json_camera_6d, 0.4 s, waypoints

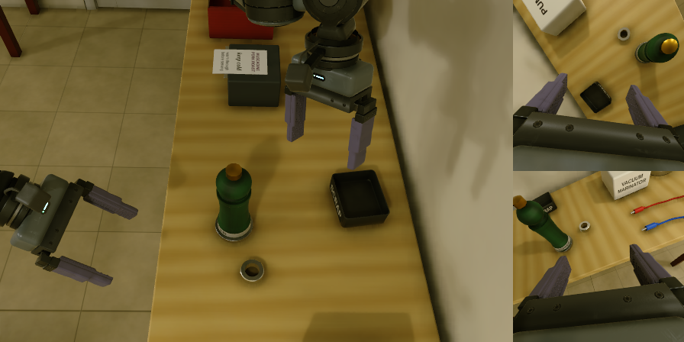R -202 104 658, 77 46 44, -20 83 -52, 94. L 95 -38 644, 1 82 58, -73 -39 57, 94. Base. Camera 1589, 4 -58 -81
{"right": {"position": [-0.202, 0.104, 0.658], "rotation": [0.602, -0.316, -0.734, -0.197, 0.831, -0.520], "gripper": 0.094}, "left": {"position": [0.095, -0.038, 0.644], "rotation": [-0.687, 0.426, -0.589, -0.726, -0.391, 0.565], "gripper": 0.094}, "base": [0.000, 0.000, 0.000]}

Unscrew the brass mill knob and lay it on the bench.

{"right": {"position": [-0.151, 0.042, 0.733], "rotation": [0.321, -0.479, -0.817, -0.233, 0.796, -0.558], "gripper": 0.094}, "left": {"position": [-0.003, -0.048, 0.645], "rotation": [-0.920, 0.266, -0.286, -0.377, -0.408, 0.832], "gripper": 0.094}, "base": [0.000, 0.000, 0.000]}
